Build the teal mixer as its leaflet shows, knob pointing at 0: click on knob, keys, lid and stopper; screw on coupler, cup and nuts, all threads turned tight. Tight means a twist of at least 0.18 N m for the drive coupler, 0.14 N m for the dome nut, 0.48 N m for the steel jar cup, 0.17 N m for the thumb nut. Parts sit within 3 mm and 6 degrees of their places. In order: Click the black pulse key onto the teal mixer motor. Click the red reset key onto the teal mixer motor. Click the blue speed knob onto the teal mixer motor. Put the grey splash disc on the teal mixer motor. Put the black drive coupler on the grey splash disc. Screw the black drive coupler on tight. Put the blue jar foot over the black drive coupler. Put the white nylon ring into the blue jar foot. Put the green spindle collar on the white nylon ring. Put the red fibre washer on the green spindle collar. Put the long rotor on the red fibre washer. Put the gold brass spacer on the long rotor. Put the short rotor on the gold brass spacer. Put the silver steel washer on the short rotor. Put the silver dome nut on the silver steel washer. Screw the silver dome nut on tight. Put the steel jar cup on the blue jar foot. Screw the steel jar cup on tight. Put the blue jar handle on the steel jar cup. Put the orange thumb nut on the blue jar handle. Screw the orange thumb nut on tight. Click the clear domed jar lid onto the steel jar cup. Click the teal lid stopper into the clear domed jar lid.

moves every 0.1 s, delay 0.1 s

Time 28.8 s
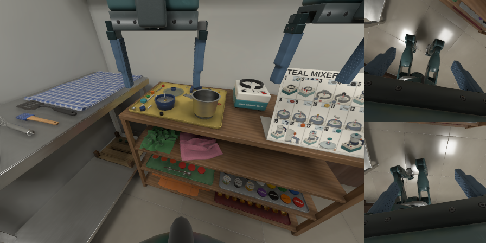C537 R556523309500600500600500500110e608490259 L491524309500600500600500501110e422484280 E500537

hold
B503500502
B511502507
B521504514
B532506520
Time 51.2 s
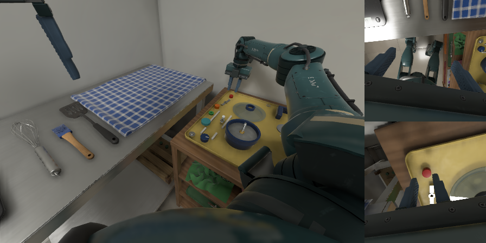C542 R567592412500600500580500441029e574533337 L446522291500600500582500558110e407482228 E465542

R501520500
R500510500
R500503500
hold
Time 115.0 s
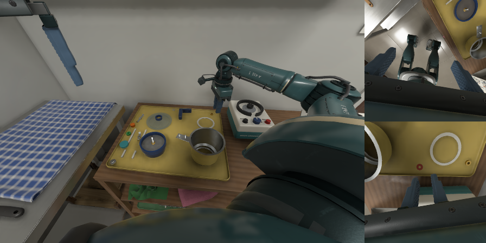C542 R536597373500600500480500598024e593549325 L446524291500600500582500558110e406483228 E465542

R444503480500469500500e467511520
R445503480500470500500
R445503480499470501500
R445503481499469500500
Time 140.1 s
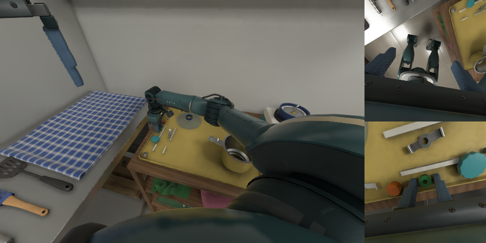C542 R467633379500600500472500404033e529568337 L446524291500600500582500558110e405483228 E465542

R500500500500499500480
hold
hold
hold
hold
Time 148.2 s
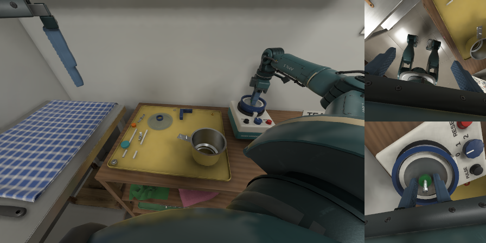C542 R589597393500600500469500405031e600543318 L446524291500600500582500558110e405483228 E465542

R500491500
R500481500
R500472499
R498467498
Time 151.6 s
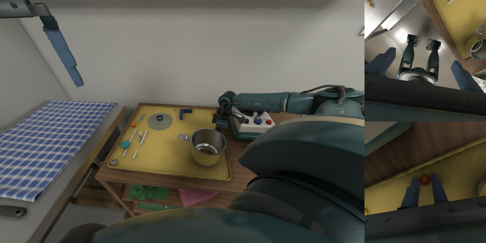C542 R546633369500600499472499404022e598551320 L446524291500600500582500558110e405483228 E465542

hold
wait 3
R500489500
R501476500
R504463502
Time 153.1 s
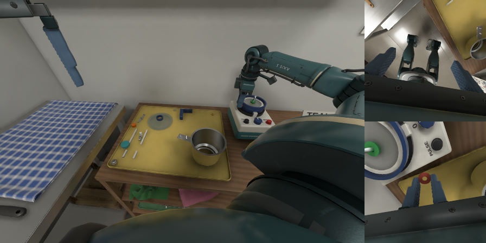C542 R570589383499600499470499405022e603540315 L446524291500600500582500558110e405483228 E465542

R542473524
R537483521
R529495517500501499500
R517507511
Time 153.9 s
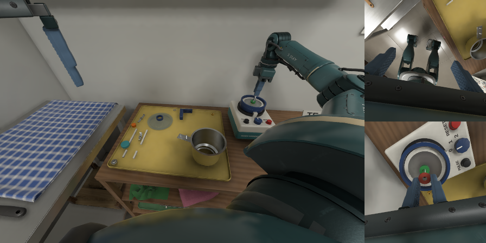C542 R589585393500600499469499405021e599543320 L446524291500600500582500558110e405483228 E465542

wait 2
R499501501
R498502501
R499503501
R500505500
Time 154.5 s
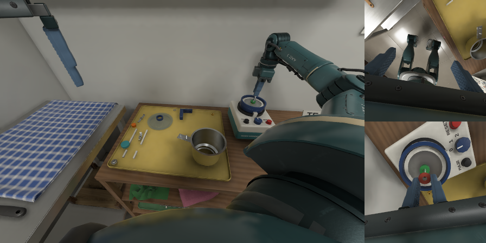C542 R588586393500600499469499405021e599543320 L446524291500600500582500558110e405483228 E465542

R500506500
R500505500
R500505500
R500505500
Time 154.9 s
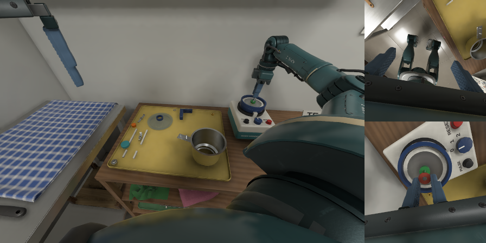C542 R588588393500600499469499405021e599543320 L446524291500600500582500558110e405483228 E465542

R500506500
R500506500
R500505500
R499505500
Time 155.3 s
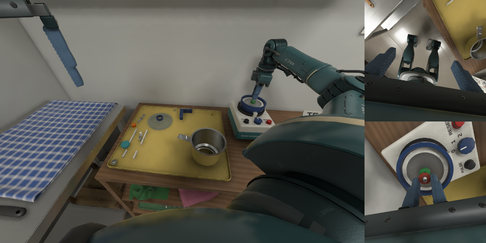C542 R588590393500600499469499405021e600544319 L446524291500600500582500558110e405483228 E465542

R499506500
R500506500
R500506500
R500505500
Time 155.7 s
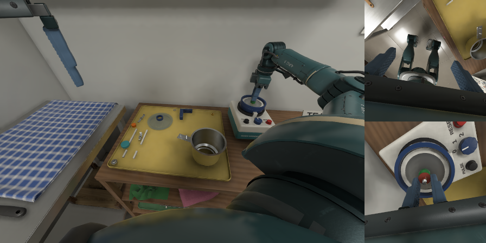C542 R588593393500600499469499405021e600544319 L446524291500600500582500558110e405483228 E465542

R500505500
R500505500
R500506500
hold
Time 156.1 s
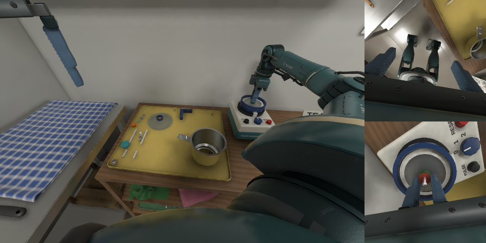C542 R588595393500600499469499405021e600544319 L446524291500600500582500558110e405483228 E465542

hold
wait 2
R499501500500500500510
R499501500500500500509
hold
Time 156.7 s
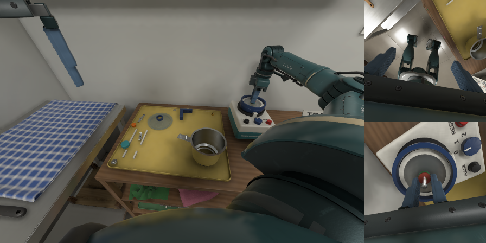C542 R588596393500600500469500405030e600544319 L446524291500600500582500558110e405483228 E465542

hold
R500498500
R500489500
R500479500500499500497
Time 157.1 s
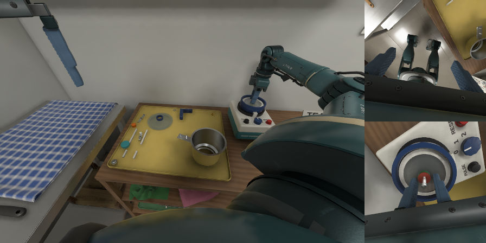C542 R588594393500600500469500405030e600544319 L446524291500600500582500558110e405483228 E465542

R499471500500496500500
R496468501500493500500
R486478503500489500500
R476493506500485500500
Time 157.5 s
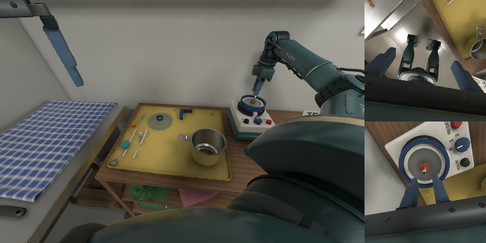C542 R586582394500600500477500403027e599543320 L446524291500600500582500558110e405483228 E465542

R467510509500480500500
R460523511500477500500
R457532511500474500500
R457536511500472500500
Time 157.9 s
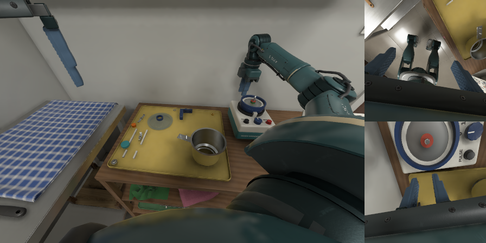C542 R570588398500600500509500400027e592547326 L446524291500600500582500558110e405483228 E465542

R459538511500472500500
R460538510501473500500
R464538509501474500500
R470537508500477500500
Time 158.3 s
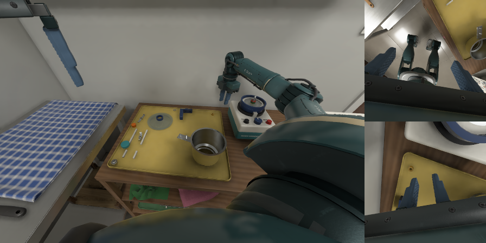C542 R551607402500600500554500416027e580556333 L446524291500600500582500558110e406483228 E465542

R480531505500482500500
R490523503500487500500
R497512501500493501500
R499504500
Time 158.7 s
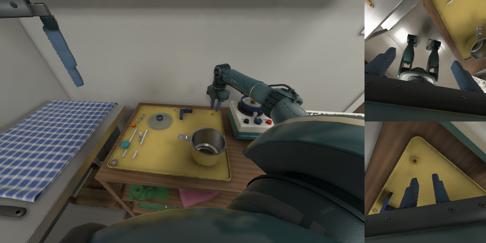C542 R545617404500600499570499428027e574559335 L446524291500600500582500558110e405483228 E465542

hold
hold
B500500501
B501501508
B503503520
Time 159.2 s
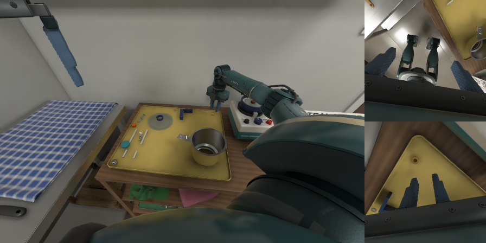C542 R545618404499600500570500429027e575560334 L446524291500600500582500558110e405483229 E465542

B505504535
B506505548
B507507558
B508508565
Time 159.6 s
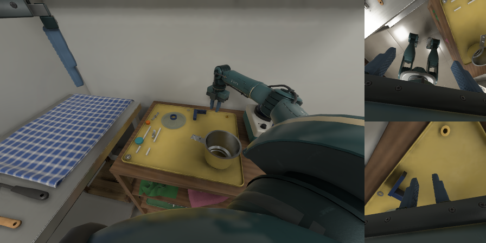C542 R545618404499600500570500429027e574560334 L446524291500600500582500558110e405483228 E465542

B508508569
B508508571
B508508570
B508508565
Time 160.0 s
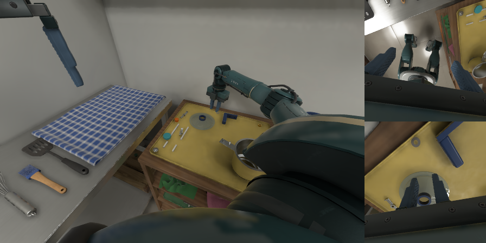C542 R545618404500600499570500429027e578560332 L446524291500600500582500558110e406483231 E465542

B507507557
B506505546
B504504534
B503502520
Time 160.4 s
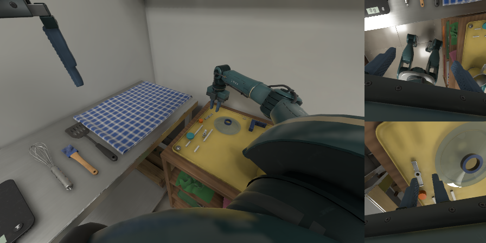C542 R545618404500600499570500429027e574560335 L446524291500600500582500558110e406483228 E465542

hold
hold
hold
hold
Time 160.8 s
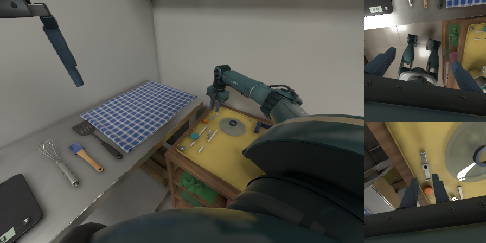C542 R545618404500600500570500429027e574560335 L446524291500600500582500558110e405483228 E465542

hold
hold
hold
R502511501
R503522501500501500500
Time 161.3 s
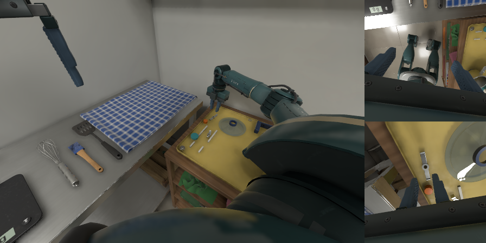C542 R545618404499600500570500429027e574560335 L446524291500600500582500558110e405483228 E465542

R502528502
R502529502501501500500
R501523500
R500515500
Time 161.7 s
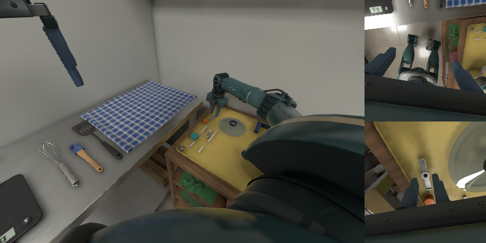C542 R546629405500600500569500428027e572563334 L446524291500600500582500558110e405483228 E465542

R500507500
R500502500
hold
R500500500500500500481
hold
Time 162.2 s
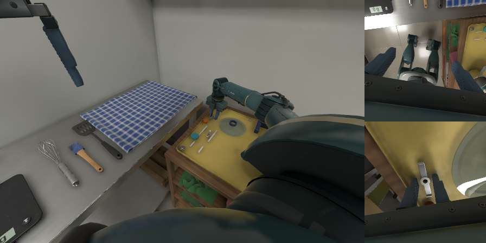C542 R546633404500600500569501428027e571565334 L446524291500600500582500558110e405483228 E465542

hold
hold
hold
hold
R500490500
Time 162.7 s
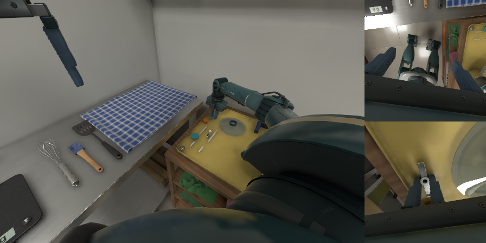C542 R546633404500600500569501428016e571565334 L446524291500600500582500558110e405483228 E465542

R501478500500501500500
R505465499500507500500
R509457497499513500500
R520454495499517500500
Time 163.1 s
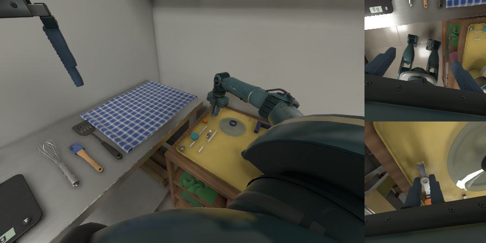C542 R547624404500600501566501425016e574562334 L446524291500600500582500558110e406483228 E465542

R530455492500519500500
R538459490500519500500
R542463489499520500500
R544466488499520500500
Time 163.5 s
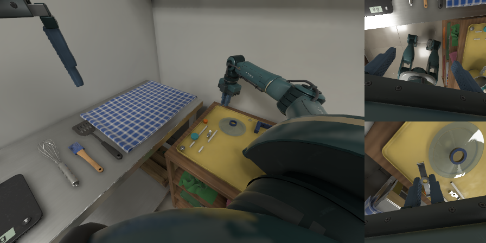C542 R559605401500600501542501409016e585553330 L446524291500600500582500558110e405483228 E465542

R545468488500519500500
R543471489500518500500
R539474490500517500500
R530480492500513500500
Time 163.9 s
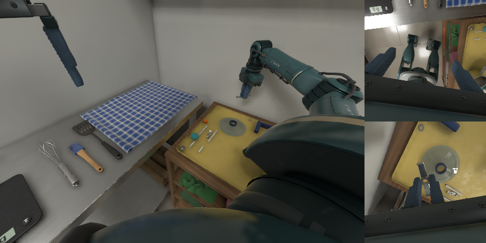C542 R579590396500600500514500401016e595546323 L446524291500600500582500558110e405483228 E465542

R522486494500509500500
R511493497500505499500
hold
R500500500
